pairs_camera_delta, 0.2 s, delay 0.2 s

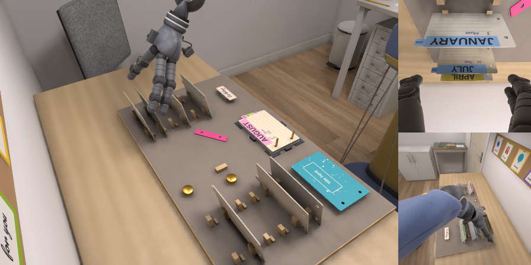R -148 -112 788, -48 82 30, 47 53 -71, 152, tips 0 -102 171, 15 102 171, -15 101 172. Base. Camera 571, -3 -74 -67

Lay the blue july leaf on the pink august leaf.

position x=-3 y=+29 z=+20 rotation rx=+0.1 ry=+0.4 rz=-0.9 thumb thumb_x=+0 thumb_y=+7 thumb_z=+4 index index_x=+0 index_y=-8 index_z=+5 middle middle_x=+0 middle_y=-9 middle_z=+5 | base forward=+0 left=+0 turn_left=+0.0
